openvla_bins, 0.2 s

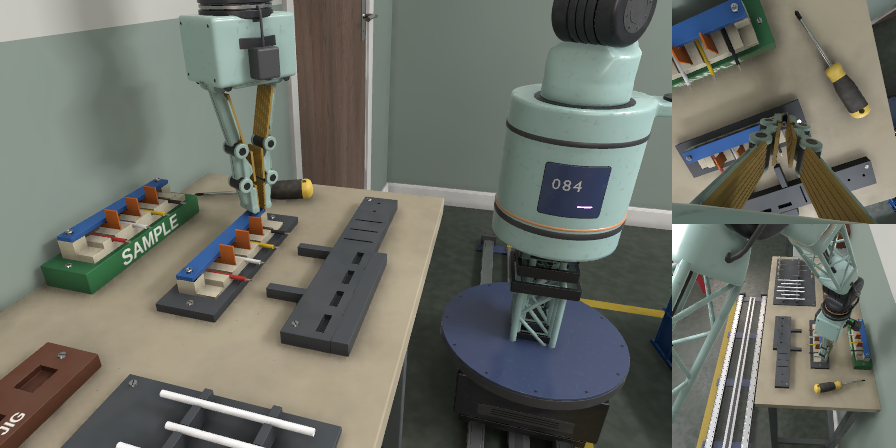R -118 -44 694, 2 89 46, 72 -33 61, 8. Base. Camera 336, -2 -89 -46

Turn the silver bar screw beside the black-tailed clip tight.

128 128 128 129 185 157 8 128 128 128
